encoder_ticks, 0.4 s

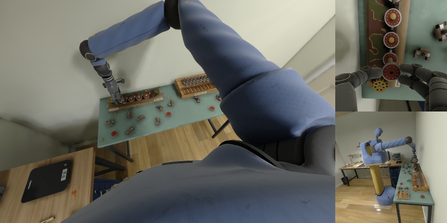R joints 97 1 -111 87 -70 8 -5, 736 176 886, -1 -1 -100, -100 0 1, 35, tips 0 -30 158, 15 28 160, -15 27 160. Torso joints 729. Base. Head -16 57. Camera 125 -20 1531, 52 -15 -84, -27 -96 0
3153,2063,783,3035,1253,2143,1996,35,0,-30,158,15,28,160,-15,27,160,729,0,0,2048,1867,2696

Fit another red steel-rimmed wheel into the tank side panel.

3146,2050,781,3017,1257,2139,1991,21,0,-25,156,15,23,158,-15,23,158,729,0,0,2048,1867,2696
